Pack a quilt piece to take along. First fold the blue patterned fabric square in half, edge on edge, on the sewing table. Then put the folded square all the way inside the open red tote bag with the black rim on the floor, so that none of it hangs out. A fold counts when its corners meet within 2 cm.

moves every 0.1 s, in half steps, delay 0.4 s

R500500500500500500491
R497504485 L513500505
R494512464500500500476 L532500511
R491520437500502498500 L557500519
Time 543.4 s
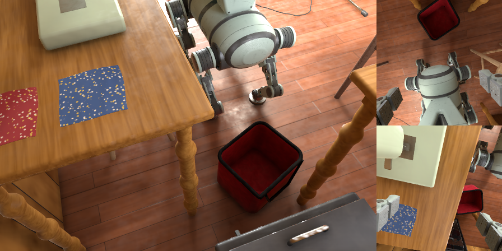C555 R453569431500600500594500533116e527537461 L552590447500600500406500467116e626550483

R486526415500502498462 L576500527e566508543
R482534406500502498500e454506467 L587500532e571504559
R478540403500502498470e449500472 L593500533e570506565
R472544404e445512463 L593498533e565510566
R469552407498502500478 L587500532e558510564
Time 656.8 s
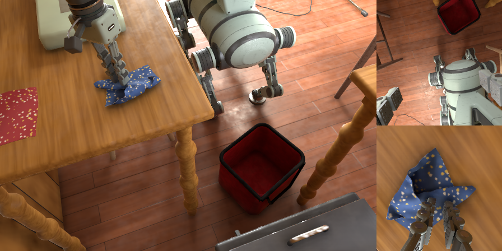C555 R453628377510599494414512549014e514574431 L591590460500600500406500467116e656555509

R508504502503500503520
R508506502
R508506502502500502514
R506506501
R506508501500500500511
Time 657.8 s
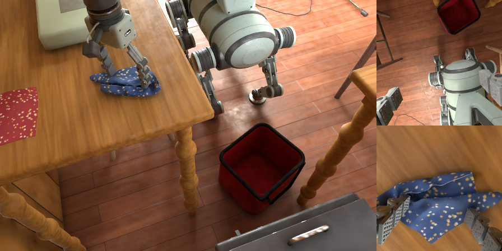C555 R457630378503600498413504550095e521578432 L591590460500600500406500467116e656555509

R504508501502500500505
R504508501
hold
R502504500
hold
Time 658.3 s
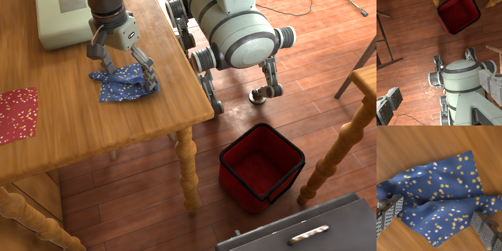C555 R458632378503600498413503550110e523579432 L591590460500600500406500467116e656555509

hold
hold
R502486500
R500468500498502498493
R496452501498512500500
R491448504500524500483
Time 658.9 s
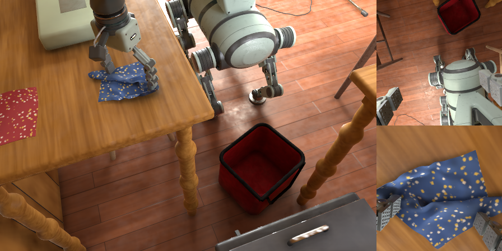C555 R459632378502600499413502550113e523580433 L591590460500600500406500467116e656555509

R486448507502540500500
R482450506502552500473
R480452508502554502500
R482456508503552503487
R487464505502542500500e485474503
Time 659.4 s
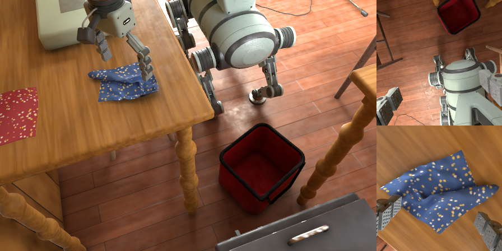C555 R458622379502600498421503561109e522575433 L591590460500600500406500467116e656555509

R489476504500528500500e488466508
R493488503500514500500e494478507
hold
hold
hold
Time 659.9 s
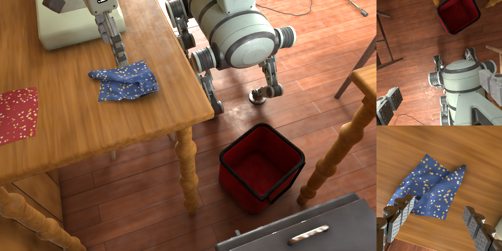C555 R453610381500600500456500590080e517570433 L591590460500600500406500467116e656555509

R495510497500518500490
R486522491500536500474
R481532485500550500500
R479536485500556500471
R482544488500542500500
R489550494500522500500
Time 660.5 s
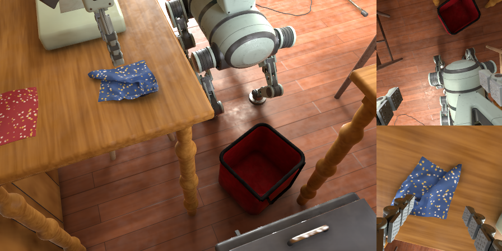C555 R452610381500600500464500593080e516568434 L591590460500600500406500467116e656555509

R497546497500510500500
R500540500
R500534500
R500526500500500500511
R500514502
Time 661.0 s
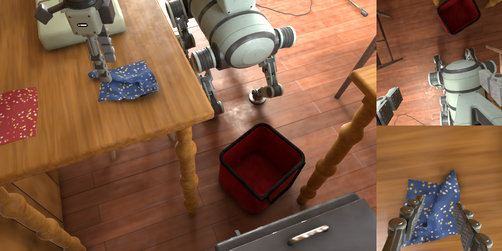C555 R448621378500600500502500600050e513575430 L591590460500600500406500467116e656555509

R501510506500500500520
R501512506
R501514506500498500529
R501514506
R501510506502500500516
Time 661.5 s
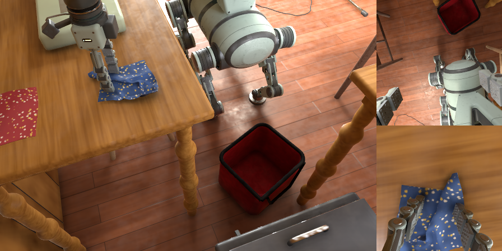C555 R447628378500600500504500600050e514579429 L591590460500600500406500467116e656555509

R501508506
R501508504500500500508
R499510504
R499510504502500500507
R499510506
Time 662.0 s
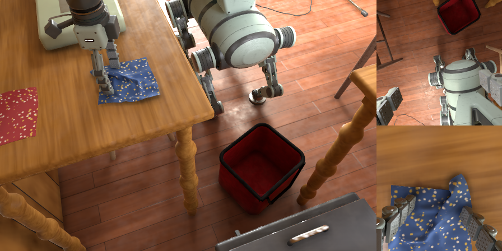C555 R447630379500600500504500600086e516579430 L591590460500600500406500467116e656555509

R499508504
hold
hold
hold
R500484502
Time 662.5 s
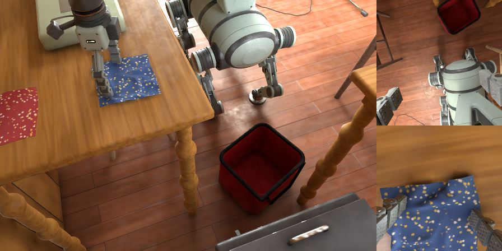C555 R447631381500600500504500600101e516580430 L591590460500600500406500467116e656555509

R500460500500496498490
R500448498500472500493
R499450496500448500483
R500456492500432500500
R500458492500422500482
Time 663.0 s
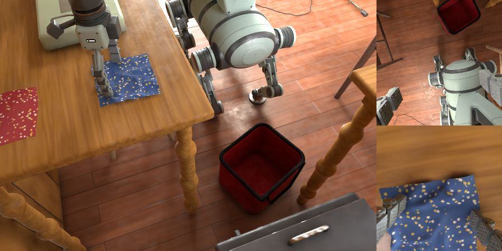C555 R447630381500600500504500600100e516579430 L591590460500600500406500467116e656555509

R500460492500418500500
R498464491500420500475
R495472493500420500500
R497480493498420498491e482472506
R495486493499420496500e480472508
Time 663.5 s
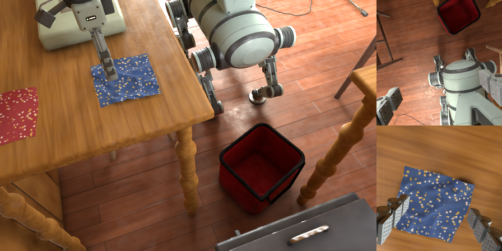C555 R447617379500600500455500589091e513571431 L591590460500600500406500467116e656555509

R495492495499420496492
R493496496499420496500
R493496494499422496496
R495496495501436496500
R497498497500454498500
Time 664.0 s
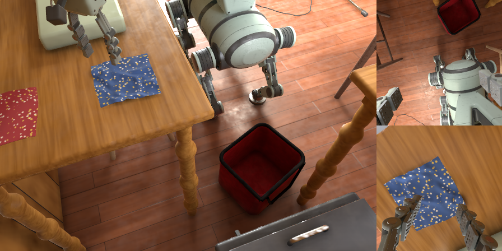C555 R446610377502600500406502533059e508564433 L591590460500600500406500467116e656555509

R498498500498476500500
hold
R500500500500500500500
hold
R498504500500502500493
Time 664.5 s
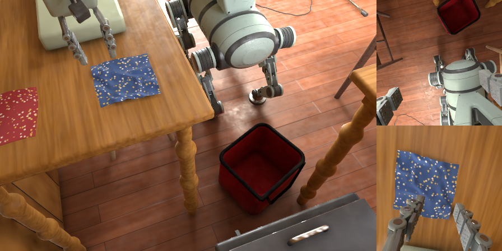C555 R445609376505600502405505470050e503561433 L591590460500600500406500467116e656555509

R495520497
R489540494500504502485
R483552492
R482556490499504504483
R484554490499504504500
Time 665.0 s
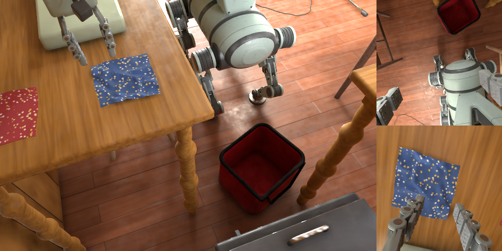C555 R445609376505600502406505467050e503561433 L591590460500600500406500467116e656555509

R487548493499504504500
R493538496
R498528498498500500493
R502514500
R506504501500500500490
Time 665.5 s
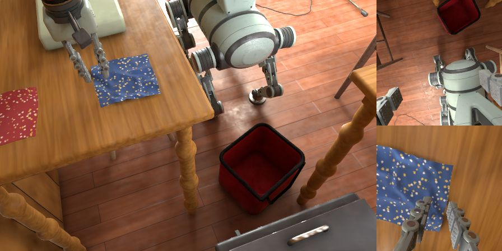C555 R441622374502600501404503470028e502567430 L591590460500600500406500467116e656555509

R506504501
R505504503
R507504504
R508506502
R506506501
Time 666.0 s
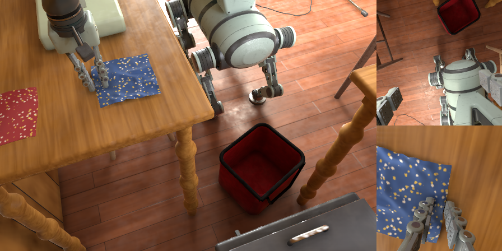C555 R440628374502600500404502471015e503570429 L591590460500600500406500467116e656555509

hold
hold
R502504500500500500494
R502504500500500500494
R500504500500500500494
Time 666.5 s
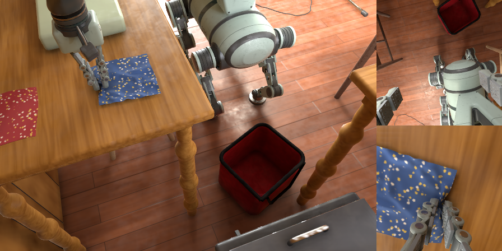C555 R442628374502600500404502471012e505570430 L591590460500600500406500467116e656555509

hold
hold
hold
hold
hold
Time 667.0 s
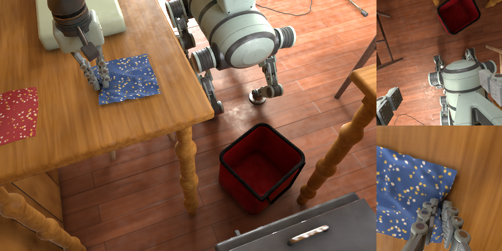C555 R442628374501600500404501471008e505570430 L591590460500600500406500467116e656555509

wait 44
Re501514494
Re505540487
Re506560483
Re502568482
Re499568485
Re491566486
Re488564489
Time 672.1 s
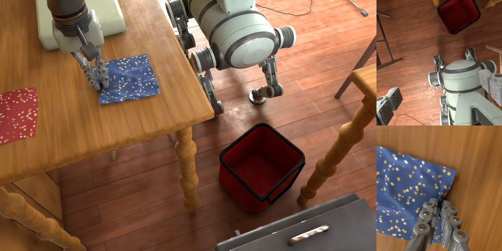C555 R442628374502600500404501471007e506574429 L591590460500600500406500467116e656555509

Re483566492
R510494502499500506500e497560495
R521478507497500516500e530542505
R533462509493500523500e556526514
R539460511492500529500e569522519
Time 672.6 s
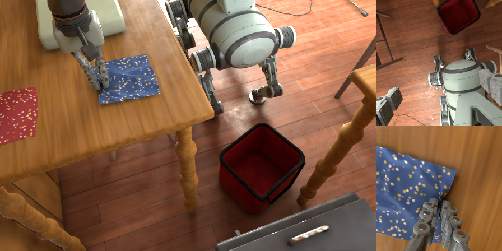C555 R442628374501600500404501471007e505591425 L591590460500600500406500467116e656555509

R539466511491500533500e572528524
R536476512490500535500
R535484510490500535500
R535490510490500535500
R537496510490500535500
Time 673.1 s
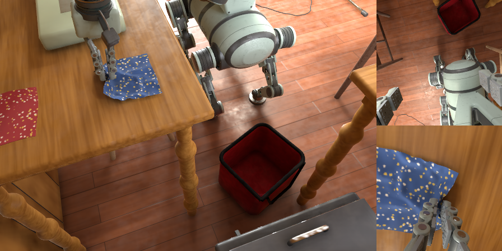C555 R448622376485599495405484472007e515602427 L591590460500600500406500467116e656555509

R534502512490502535500
R532508511490502535500e533578546
R533512509490500535500e510596545
R535520510490500535500e492608547
R537528510490500535500e479610551
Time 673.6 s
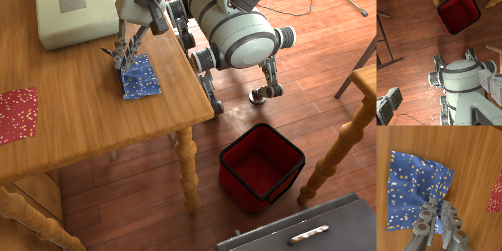C555 R458617379453587485416451475007e533616437 L591590460500600500406500467116e656555509

R533532509491500531500e471598547
R529532508494502527500e466580542
R519522506496502518500e474552527
R507510504
R500502500500500500500
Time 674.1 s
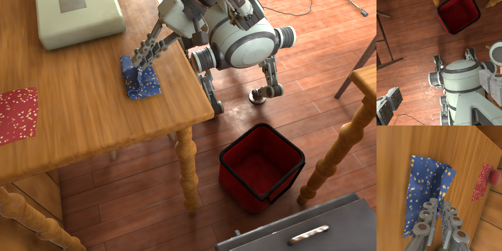C555 R468621382427565478438424482007e536642451 L591590460500600500406500467116e656555509

hold
R500500500
hold
R500500500500500500507
hold
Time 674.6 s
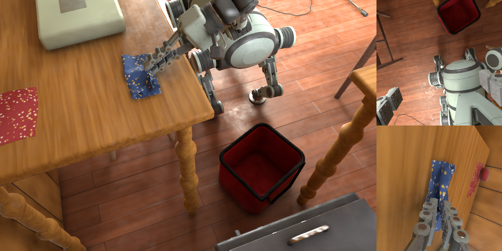C555 R472626383419553476449415485007e531654457 L591590460500600500406500467116e656555509

hold
hold
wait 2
R502498500500500500505
R509492504
R521486507500500498506
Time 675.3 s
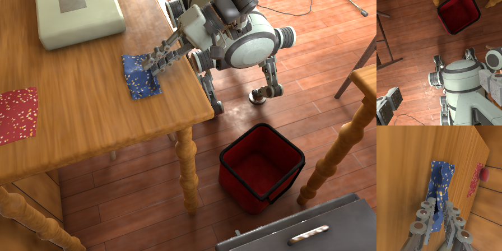C555 R472626383419553476449415485014e531654457 L591590460500600500406500467116e656555509

R529480508501500496500
R527472508504500491509
R510454502510500474500
R491446494514500456508
R476456487516500446500
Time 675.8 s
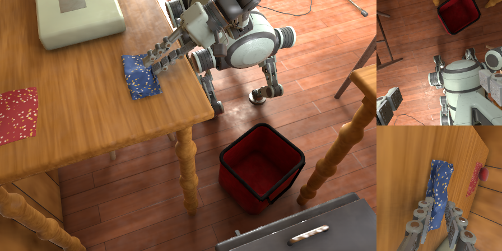C555 R474624384419553476449415485024e532653457 L591590460500600500406500467116e656555509

R470476479516500444505e483380431
R465488474516500444500e482368443
R463492473516500444505e474358451
R463492473516500444500e460356458
R467494474514500448503e443368469
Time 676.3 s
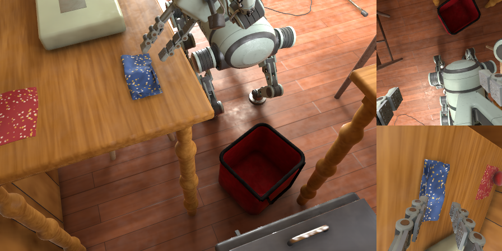C555 R475613383439577482426436478038e535632444 L591590460500600500406500467116e656555509

R472494479511500459500e439400478
R481496485508500473500e450434487
R490498492503500488500e475468494
R497500497498500498500
hold
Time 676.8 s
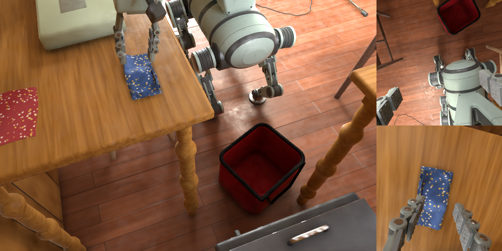C555 R466611376487599497405487472050e524594431 L591590460500600500406500467116e656555509

hold
R492518507500500498496e505496503
R485536513501498496491e507494504
R482546517501498494500e505488503
R480548516501498494488e505484505
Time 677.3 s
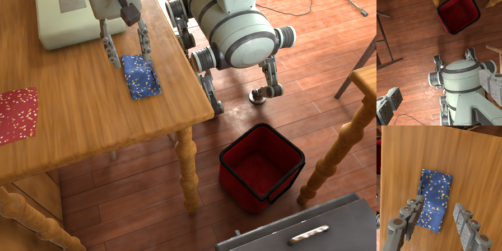C555 R463610374500600500404500472050e517585429 L591590460500600500406500467116e656555509

R482546517503498495500e500488502
R485542513503500497500e500488502
R492534508500500498500e502490502
R497526503e503494503
R500514500
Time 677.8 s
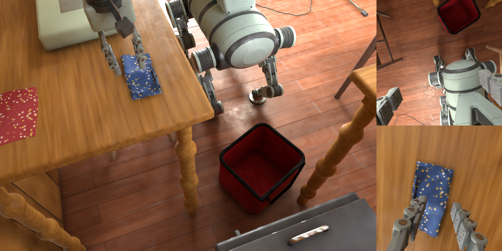C555 R459620377505600501405505470038e519583430 L591590460500600500406500467116e656555509

hold
R500502500
hold
R500502500500500500491
R504502501
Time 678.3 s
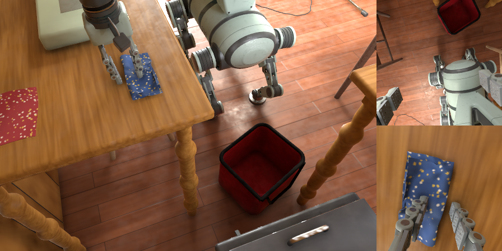C555 R457628379507600502405507470038e519581431 L591590460500600500406500467116e656555509

R506502501500500498483e503486505
R508504502
R510504502500500500481
R510504502
R508502502
R507504504
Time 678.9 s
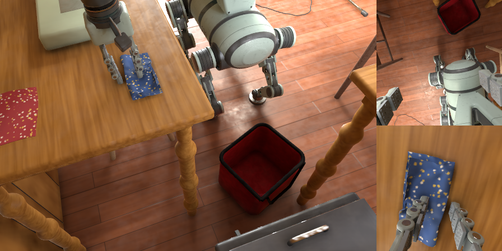C555 R458628379507600502405507470031e519580431 L591590460500600500406500467116e656555509

R507504504
R506504501
hold
R502504500500500498494
R502504500500500498494
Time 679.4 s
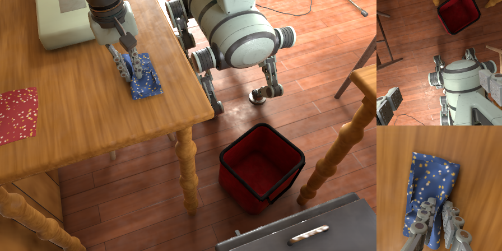C555 R460628380506600502405506470013e522579432 L591590460500600500406500467116e656555509

R502504500500500498493
hold
R502504500500500500494
R500502500
hold
R500502500502500500495
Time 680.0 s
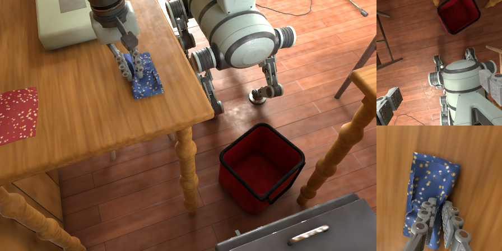C555 R461628380507600502405507470007e522579432 L591590460500600500406500467116e656555509

hold
R500502500500500500500
R500498500
R506480501497500505500
R512458503495500513500
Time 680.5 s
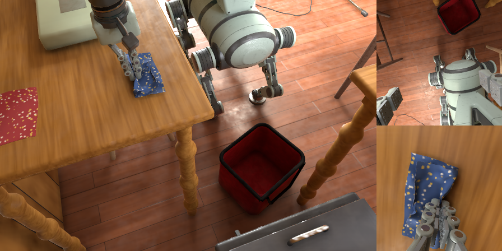C555 R461629380506600502405507470002e522579432 L591590460500600500406500467116e656555509

R519438506494500517500
R523432507497500516500
R527424508497500512500
R527424508498500510500
R523436507499500506500
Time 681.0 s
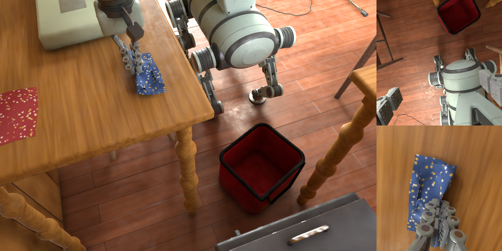C555 R463622381500600500405500470001e526578434 L591590460500600500406500467116e656555509

R517456506499500504500
R508480502
R502494500
hold
hold
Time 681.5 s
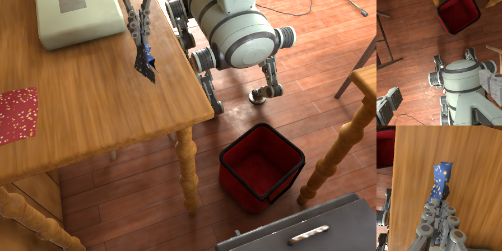C555 R469603383490599497405490470001e533572440 L591590460500600500406500467116e656555509

hold
hold
hold
hold
hold
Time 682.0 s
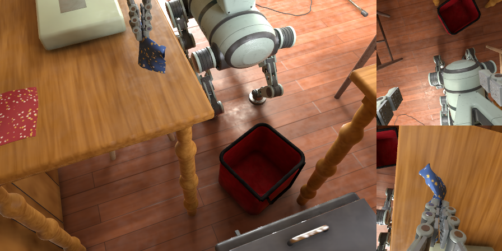C555 R470602383490599497405490470001e533571440 L591590460500600500406500467116e656555509

hold
hold
hold
hold
hold
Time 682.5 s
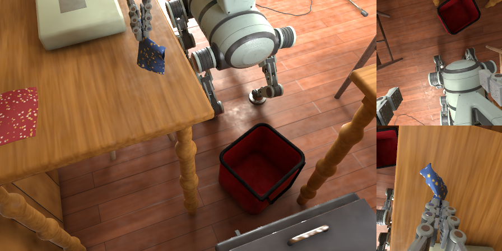C555 R470602383490599497405490470001e533571440 L591590460500600500406500467116e656555509

hold
hold
hold
hold
hold
hold
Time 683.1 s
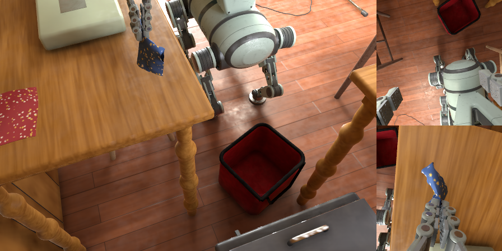C555 R470602383490599497405490470001e533571440 L591590460500600500406500467116e656555509

R523498491500504498500
R547494480501510496500
R570492468501514494500
R587494460502516490500e502478511
R597500458502518490500e504466517
R601504459500520492500e505474515
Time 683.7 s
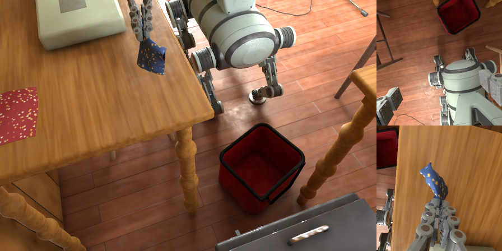C555 R472602382491600497405490471001e533571441 L591590460500600500406500467116e656555509

R601514461499520494500e504482511
R598524462501520494500e502496502
R596534466501520494500
R591546469504520493500
R584562471504520493500
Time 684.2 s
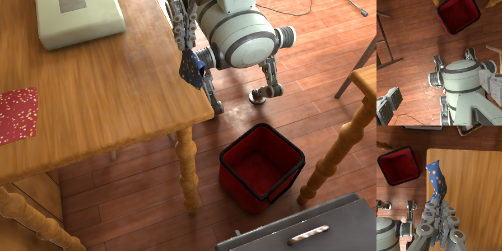C555 R495601372497600500401497487001e534567443 L591590460500600500406500467116e656555509

R575576476503522495500
R561586483503522495500
R552594487506522493500
R545598490505522495500
R543600493505520495500
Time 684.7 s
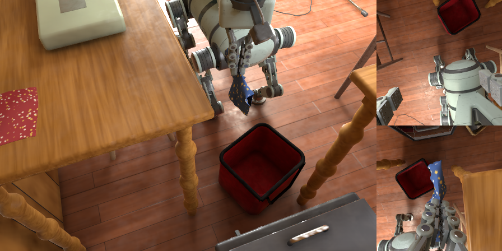C555 R521612363502600504400502506001e535571442 L591590460500600500406500467116e656555509

R541600499503520495500
R536600502503522497500
R535600508502522498500
R532602511502520498500
R531602515502520498500
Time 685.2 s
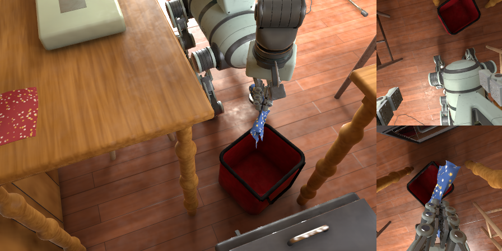C555 R536638359508599508404505526001e536583439 L591590460500600500406500467116e656555509

R529602519502520498500
R528600523504520499500
R529600525504520499500
R529600527502520498500e512528513
R528598531500518500500e512508511
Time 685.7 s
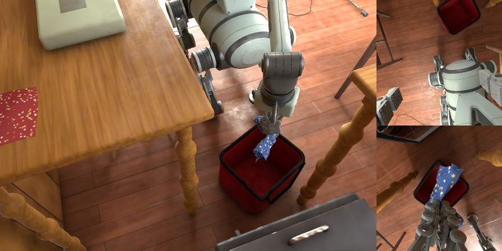C555 R545666361511599509411506545001e541597440 L591590460500600500406500467116e656555509

R527596535500518500500e508504508
R529594537500518500500e507508508
R529594537500516500500e503518507
R526596539500516502500e503530507
R527594537500516502500e501542506
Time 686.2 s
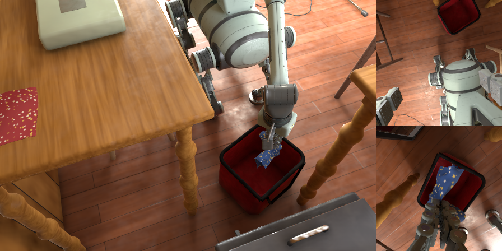C555 R553694369514598510421505561001e544606443 L591590460500600500406500467116e656555509

R528594533498516500500e498548510
R523588528494510501500e498546510
R521582525489504504500e501540513
R522580521487504505500e499542514
R522582519487504505500e494552517
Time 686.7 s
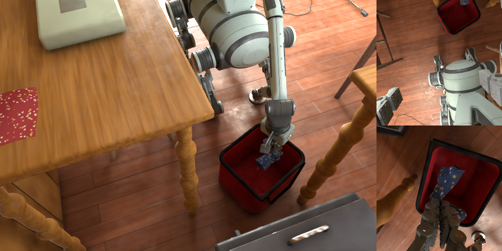C555 R561721379515599508432504573001e545613445 L591590460500600500406500467116e656555509

R521582517485502503500e491564523
R519578516487502503500e488572528
R517564514489502504500e480564524
R512546511491502502500
R505522503
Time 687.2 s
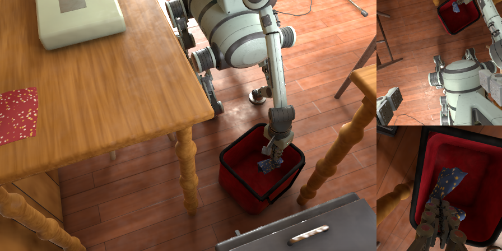C555 R567744385511599498436509577001e543627448 L591590460500600500406500467116e656555509

hold
R500500500
hold
hold
hold
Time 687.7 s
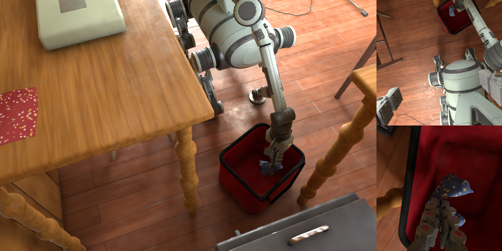C555 R571759389509599489437514577001e539642453 L591590460500600500406500467116e656555509

hold
hold
R500504500 L500504500
R500514500e502514500 L500516500e500514500
R500530500e506528501 L500530500e500530500
